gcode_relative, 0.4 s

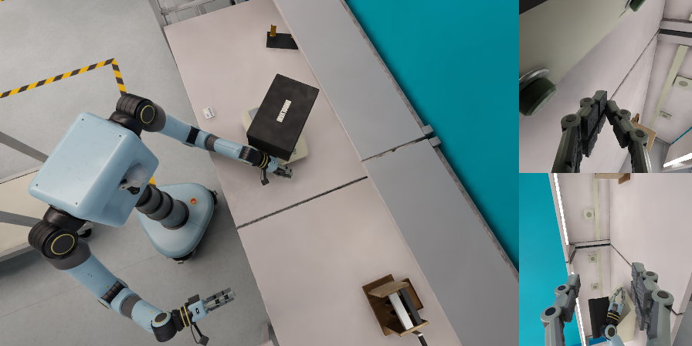R 591 -187 1044, 66 72 -23, -16 -17 -97, 62. L 610 362 859, 82 16 -55, 51 24 83, 0. Camera 649 -56 2103, -13 28 -95, 92 40 -1

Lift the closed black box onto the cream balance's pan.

T2 G91 G1 X7.4 Y-9.1 Z15.1 A8.4 B5.4 C9.7 S0.0
